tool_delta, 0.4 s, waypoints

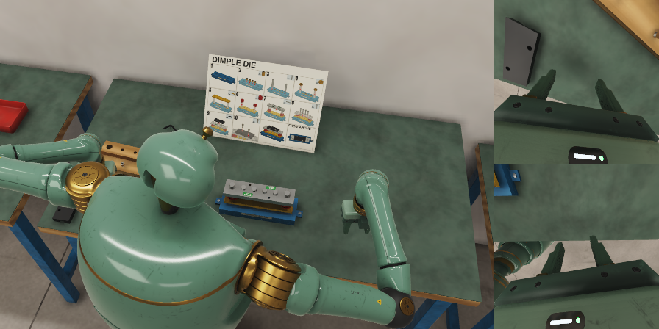R 314 1181 677, 0 100 0, 100 0 3, 49. L -460 1273 878, 1 100 0, 100 -1 5, 76. Base. Camera 1352, 0 79 61, 100 0 0

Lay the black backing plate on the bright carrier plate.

R500500500 L495369528501500527500 B500500500
